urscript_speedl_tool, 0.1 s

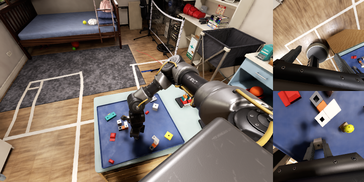R 0 751 351, 0 100 0, 25 0 97, 25. L -460 480 30, 1 100 0, 46 -1 89, 110. Base. Camera 779, 0 72 70, 100 0 0

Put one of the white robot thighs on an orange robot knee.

speedl(in_tool([0.002, 0.008, -0.099, 0.00, 0.00, 0.09]), a=5) # right
rq_move(255) # right
speedl(in_tool([0.000, 0.000, 0.000, 0.00, 0.00, 0.00]), a=5) # left
rq_move(0) # left
set_base([0.000, 0.000, 0.00])
